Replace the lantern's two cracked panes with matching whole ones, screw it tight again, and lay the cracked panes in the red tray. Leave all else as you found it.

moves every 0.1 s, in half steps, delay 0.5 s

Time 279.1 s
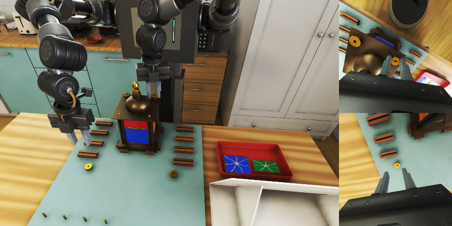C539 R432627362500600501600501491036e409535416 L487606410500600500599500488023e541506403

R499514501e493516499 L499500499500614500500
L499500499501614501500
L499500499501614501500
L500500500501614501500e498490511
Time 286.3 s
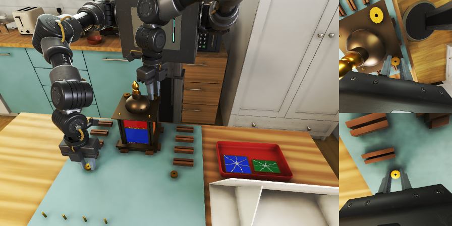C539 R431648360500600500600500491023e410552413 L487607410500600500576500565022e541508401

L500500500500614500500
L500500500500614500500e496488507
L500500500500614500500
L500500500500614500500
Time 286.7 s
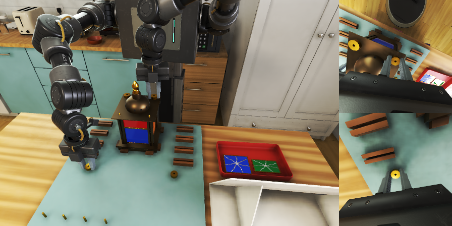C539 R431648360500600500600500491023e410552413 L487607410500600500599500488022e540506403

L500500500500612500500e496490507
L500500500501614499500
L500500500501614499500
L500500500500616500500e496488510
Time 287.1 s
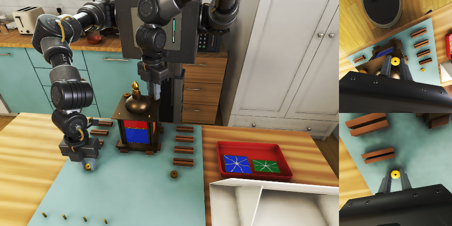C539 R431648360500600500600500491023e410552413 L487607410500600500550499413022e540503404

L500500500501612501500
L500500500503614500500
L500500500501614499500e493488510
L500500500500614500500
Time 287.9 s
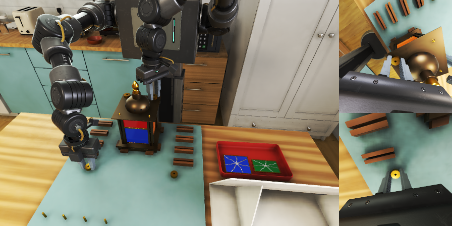C539 R431648360500600500600500491023e410552413 L487607410500600500409500458022e538499408

L500500500500528500500
hold
L501498501500492500500
L501498501500454500500
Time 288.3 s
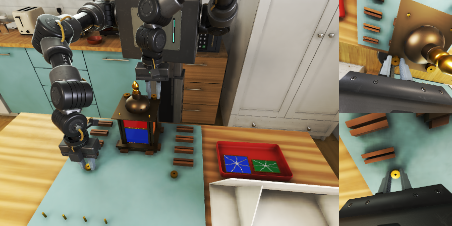C539 R431648360500600500600500491023e410552413 L487607410500600500403500525022e536497410

L500500500500412500500
L500500500500390500500e503508494
L500500500500388500500
L500500500500388500500
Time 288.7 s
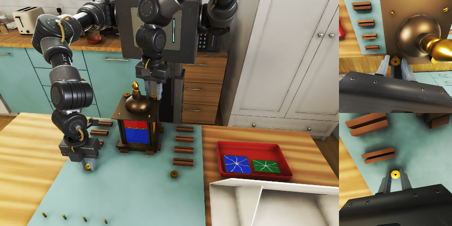C539 R431648360500600500600500491023e410552413 L487607410500600500406500535032e536497410

L499500501500386500500
L500500500500386500500e503506494
L500500500500386500500
L500500500499384499500
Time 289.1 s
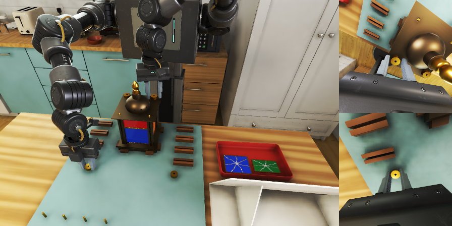C539 R431648360500600500600500491023e410552413 L487607410500600500406500466032e538499408

L500500503499384499500
L500500500500386500500e504510493
L500500500500388500500
L500500500500388500500
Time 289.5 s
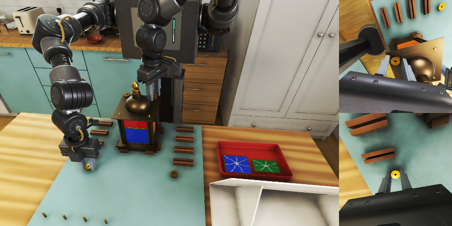C539 R431648360500600500600500491023e410552413 L487607410500600500461500408032e539501406

L500500500500386500500e503508494
L500500500500384500500
L501498501499386499500
L501500501499386499500
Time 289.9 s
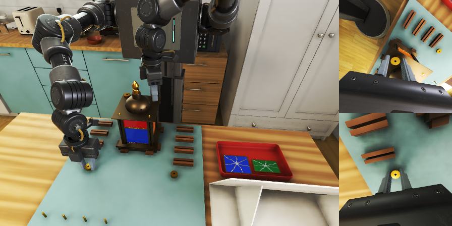C539 R431648360500600500600500491023e410552413 L487607410500600500550500413032e539503405

L500500500500386500500e501508496
L500500500500386500500
L499500501500386500500
L499500501500386500500
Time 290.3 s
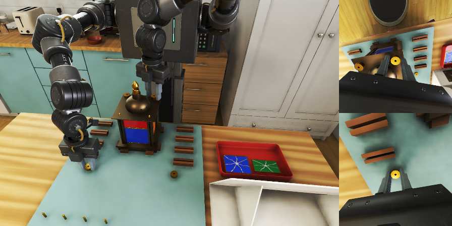C539 R431648360500600500600500491023e410552413 L487607410500600500595500468032e540505403

L500500500499388499500e501508496
L500498500499388499500
L501500501500386500500e501506496
L500500500500386500500
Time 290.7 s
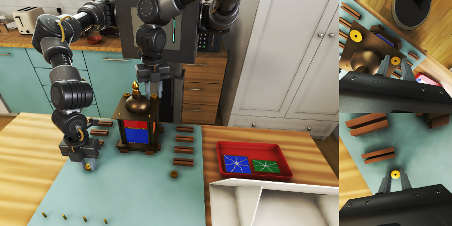C539 R431648360500600500600500491023e410552413 L487607410500600500588500548032e541507402

L500500500500384500500
L500500500500384500500e503510494
L500500500500394500500
L500500500500434500500
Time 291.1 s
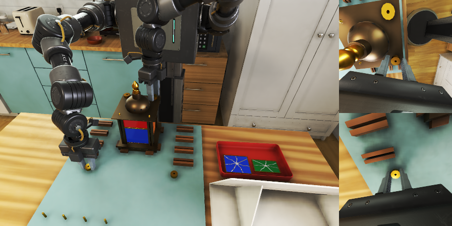C539 R431647360500600500600500491023e410552413 L487607410500600500515500599032e542509400

L500500500500474500500
hold
L501500501500500500483
hold
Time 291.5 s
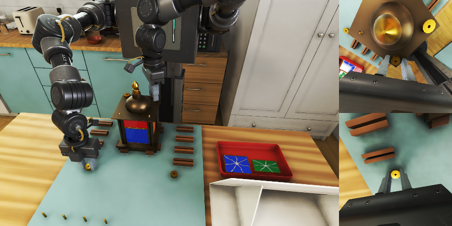C539 R431648360500600500600500491023e410552413 L487607410500600500447500585032e542511399

hold
hold
hold
hold
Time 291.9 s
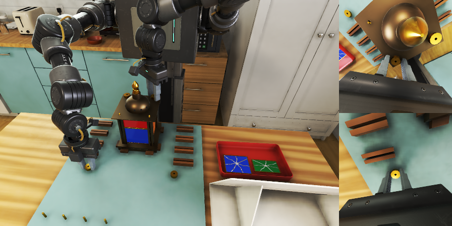C539 R431648360500600500600500491023e410552413 L487607410500600500437500578032e542512399

R500482500 L500500500500546500500
R500462500 L500500500500592500500e496490507
R500436500 L500500500500612500500
R500418503 L500500500500612500500
R498404511 L500500500500614500500e496488507
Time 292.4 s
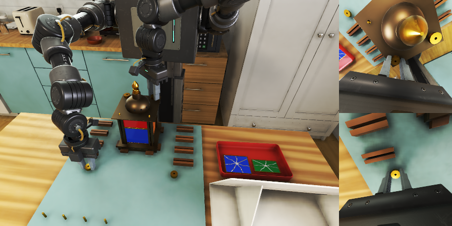C539 R431648360500600500600500491023e410552413 L487607410500600500437500578024e542512399

R494404521501498501500 L500500500500614500500
R490416534500486500500 L500500500500614500500
R486434544501474499500 L500500500500614500500e499488507
R480448556501466499500 L500500500500614500500
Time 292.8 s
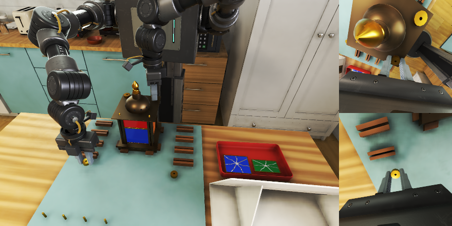C539 R431636360500600500600500491023e408543414 L487607410501600500505500600024e542510400

R478454564503462500500 L500500500500614500500
R478458570501462501500 L500500500500616500500e496488507
R477460571500462500500 L500500500500616500500
R475462573501462499500 L500500500500612500500
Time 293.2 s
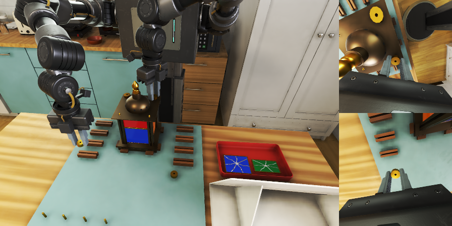C539 R429618367500600499600500501023e400530419 L487607410500600500577500564023e541508401

R474462574503462500500e451456550 L500500500500614500500e496488510
R475462573503462500500 L500500500500614500500
R477462574503462500500 L500500500500614500500
R475462573501462499500 L500500500500612500500e495488509
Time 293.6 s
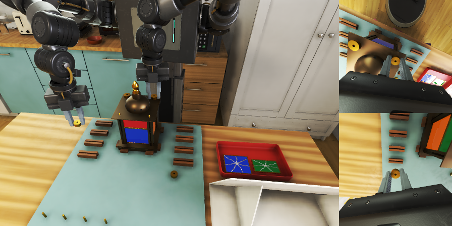C539 R424608383500600499595501530023e388520427 L487607410500600500597500477023e540506403

R477464569500464500500 L500500500500612500500
R482470557500472500500 L500500500500612500500
R487478543503478500500 L500500500500614500500
R492490523503488500500 L500500500500616500500e492486512
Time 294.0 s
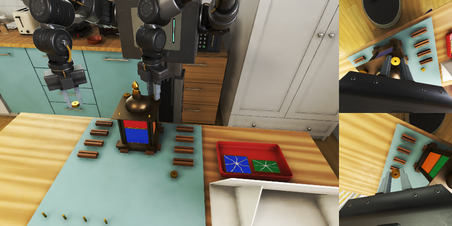C539 R420601396500600500585500552023e378512438 L487607410500600500558500418023e540504404

L500500500500614500500
L500500500501616499500
L500500500500614500500
L500500500500614500500e493488510
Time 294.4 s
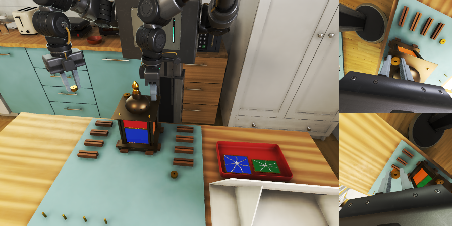C539 R415594409500600500571500570023e370507448 L487607410500600500470500405023e539502406

L500500500500614500500
L500500500500614500490
L500498500500606500515e493490510
R500498500 L500498500500568500510
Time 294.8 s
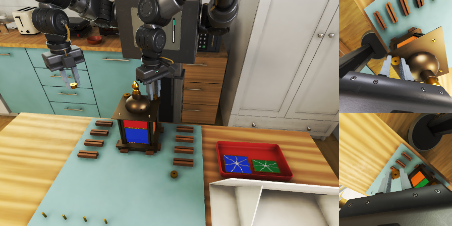C539 R415594409500600500571500570023e370507448 L487607410500600500414500448023e538500407

L500498500500526500500
hold
L500500500500492500500
L500500500500454500500
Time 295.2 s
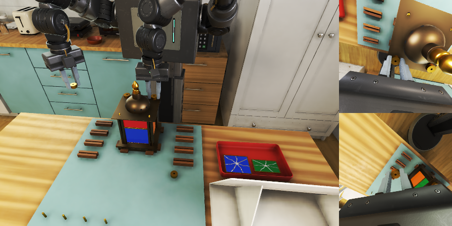C539 R415595409500600500571500570023e370507448 L487607410500600500403500526022e537497409

L500500500500412500500
L501500499500392500500e504508493
L500500500500386500500
L501500501500386500500
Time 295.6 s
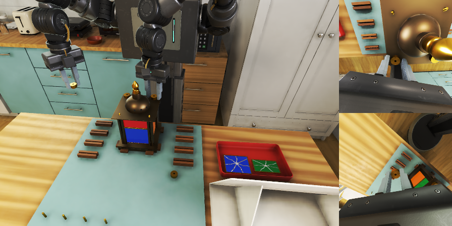C539 R415594409500600500571500570023e370507448 L487607410500600500406500535032e536497410

L501500501500386500500e504510493
L500500500500386500500
L500500500500386500500
L500500500500388500500e504510493
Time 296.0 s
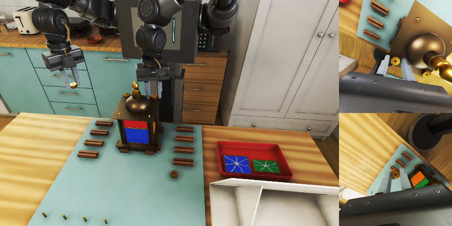C539 R415594409500600500571500570023e370507448 L487607410500600500406500466032e537499408

L500500500500386500500
L500500500500386500500
L501500501499386499500e503508494
L501500501499388499500
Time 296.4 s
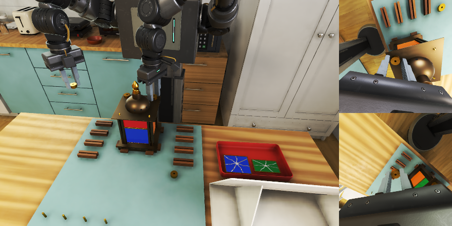C539 R415594409500600500571500570023e370507448 L487607410500600500461500408032e539501406

L500500500500386500500
L500500500500386500500e504508493
L500500500500386500500
L500500500500386500500
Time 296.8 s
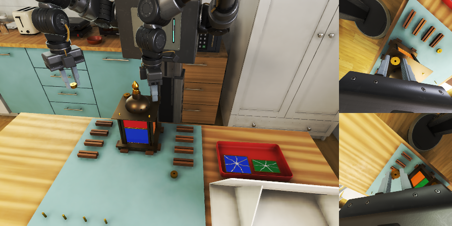C539 R415594409500600500571500570023e370507448 L487607410500600500541500409032e540503404

L500500500500388500500e503508494
L500500500499386499500
L500500503499386499500
L500500503500386500500
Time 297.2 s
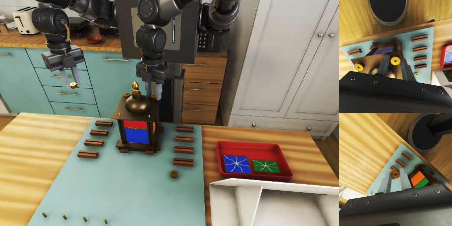C539 R415594409500600500571500570023e370507448 L487607410500600500595500469032e540505403

L501500499500388500500e504508496
L501500499500388500500
L500500500500386500500
L499500501500386500500e503508494
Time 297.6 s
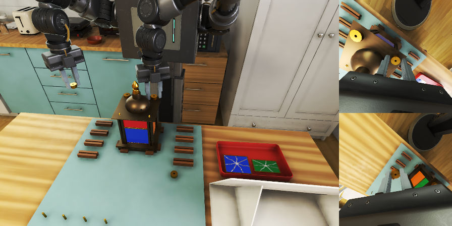C539 R415594409500600500571500570023e370507448 L487607410500600500588500548032e541507402

L500500500500386500500
L500498500500386500500
L500500500500394500500
L500500500500432500500e499502499
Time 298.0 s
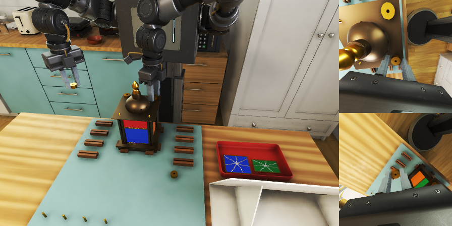C539 R415594409500600500571500570023e370507448 L487607410500600500525500597032e542510400

hold
L501500501500496500500
L501500501500500500483
hold
